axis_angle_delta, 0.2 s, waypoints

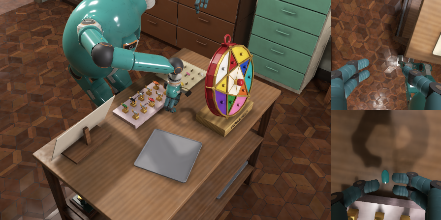R 533 -227 21, 0 1 -100, 5 -100 -1, 20, tips 0 -19 130, 12 18 130, -12 18 130. L 362 379 211, 0 -1 -100, 2 -100 1, 60, tips 0 39 145, 12 -38 146, -12 -38 146. Base. Camera 1063 -1255 1090, -35 64 -68, 87 50 2

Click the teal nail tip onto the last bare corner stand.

right position: 0.0 0.0 -0.8; rotation: 0.00 0.00 -1.00 0.5; gripper: 2.0; thumb: 0.0 0.0 -0.1; index: 0.0 0.0 0.0; middle: 0.0 0.0 0.0
left position: 0.0 0.0 0.0; gripper: 6.0; thumb: 0.0 0.1 0.0; index: 0.0 0.0 0.0; middle: 0.0 -0.1 0.0
